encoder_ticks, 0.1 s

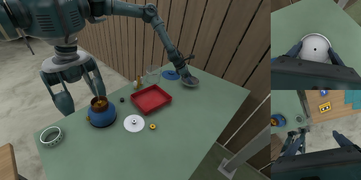R joints 153 -12 118 104 30 75 113, 323 -446 454, 0 0 -100, 0 -100 0, 110. L joints 78 59 -124 66 40 -31 95, 553 576 53, 52 42 -75, 63 -77 0, 88. Torso joints 438. Base. Camera 858 -179 570, -58 50 -65, 65 76 0
3793,1909,3395,3234,2391,2900,3339,110,2938,2716,641,2803,2508,1698,3130,88,438,0,0,2048

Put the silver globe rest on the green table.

3794,1909,3394,3234,2390,2901,3339,110,2886,2669,642,2716,2517,1737,3156,90,437,0,0,2048
